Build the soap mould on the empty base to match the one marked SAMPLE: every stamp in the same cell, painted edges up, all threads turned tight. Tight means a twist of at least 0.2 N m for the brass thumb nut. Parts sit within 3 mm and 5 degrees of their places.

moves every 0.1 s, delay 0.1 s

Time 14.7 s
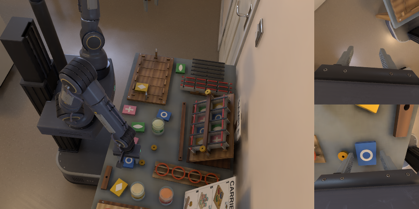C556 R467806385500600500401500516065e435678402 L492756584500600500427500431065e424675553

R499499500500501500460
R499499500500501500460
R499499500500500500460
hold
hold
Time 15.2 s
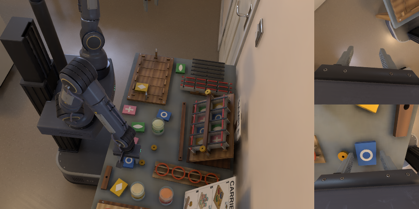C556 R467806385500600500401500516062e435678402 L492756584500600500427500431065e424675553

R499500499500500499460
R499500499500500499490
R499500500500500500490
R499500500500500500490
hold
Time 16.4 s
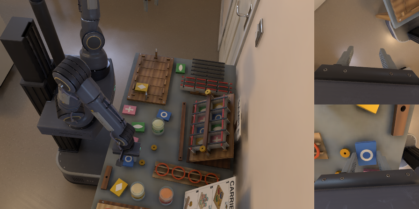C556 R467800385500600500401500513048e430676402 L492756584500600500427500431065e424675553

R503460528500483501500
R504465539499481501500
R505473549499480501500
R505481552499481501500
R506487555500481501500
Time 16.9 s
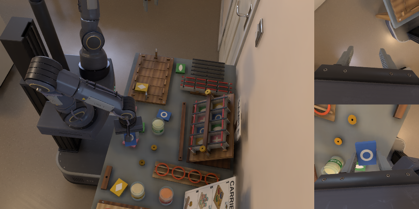C556 R470783404499600498402499481048e411674400 L492756584500600500427500431065e424675553

R506490557500480501500
R506494556500480500500
R506496557500481500500
R506498556500481500500
R506499557500480500500
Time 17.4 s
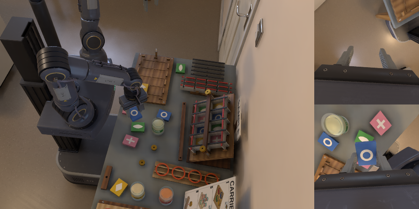C556 R474779433499600496414497449048e417672408 L492756584500600500427500431065e424675553

R506500557500480500500
R506500557500481500500
R506500558500481500500
R506500556500481500500
R507502556500481500500e516508539
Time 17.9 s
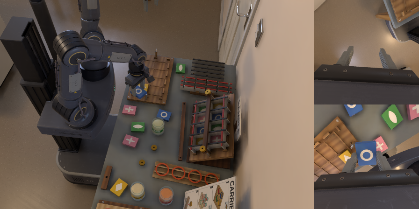C556 R477779463501600494438496422048e427672426 L492756584500600500427500431065e424675553

R507505556499481500500
R506510556499480500500
R505515551500481499500
R505524541500482499500
R504531530500484499500
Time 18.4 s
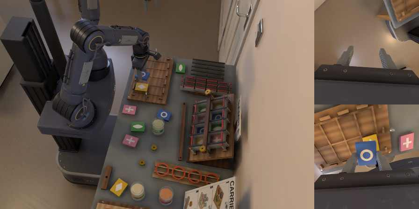C556 R481784491503600493468494405048e437678446 L492756584500600500427500431065e424675553

R502532517500488500500
R501525506501493500500
R500513500
hold
hold
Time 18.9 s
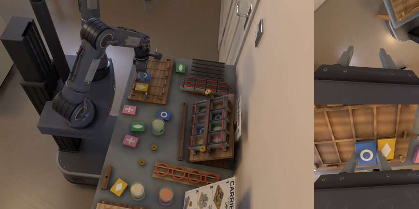C556 R483796498504600493483494402048e444685456 L492756584500600500427500431065e423675553

hold
R499506499
R499511498499500500500
R499512498
R499508499
R498504501
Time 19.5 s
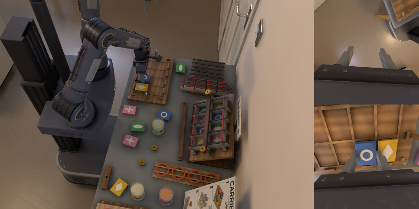C556 R483800498504600492483493402048e445687458 L492756584500600500427500431065e424675553

R498501502500500501500
R498501502501501503500
R499502500501501505500
hold
R499500500501500501500
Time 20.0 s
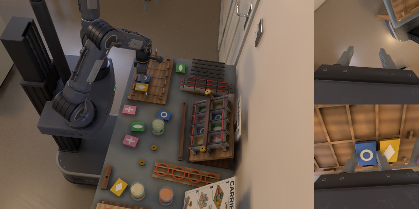C556 R482801498499600493482493402048e447688458 L492756584500600500427500431065e424675553

hold
hold
R499500500500500500510
R499500500500500500507
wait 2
R499499499
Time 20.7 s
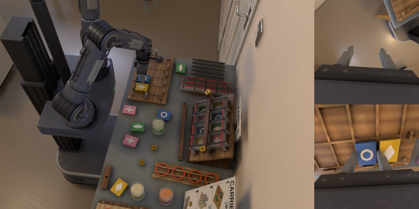C556 R482802498499600493483493402056e448688458 L492756584500600500427500431065e424675553

R499492499
R498483496501500500510
R495476487
R491474476501500500500
R487480464501500500500
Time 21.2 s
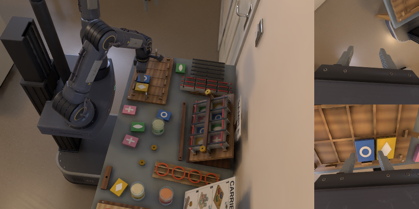C556 R482796496499600494483494402055e445685454 L492756584500600500427499431065e423675553

R484488456502500500500
R482494451
R481497451501500499500
R482499451501500499500
R482500452502500500500
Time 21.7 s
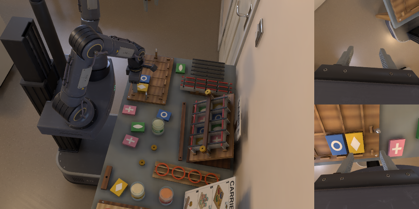C556 R473790474500600497483497402065e436676435 L492756584500600500427499431065e424675553

R483503454
R485507459501499500500
R489511472
R493514484500500499500
R497510493
